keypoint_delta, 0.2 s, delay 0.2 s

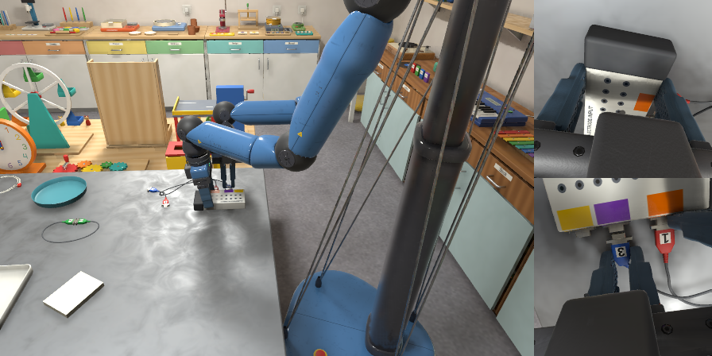R -116 660 995, 3 97 -26, -99 0 -10, 16. L -168 652 915, 15 99 1, -8 0 100, 70. Base. Camera 681, 1 54 84, 100 -1 0

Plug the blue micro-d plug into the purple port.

R501501492483498495516498498 L500502504498499494501502514 B500500500
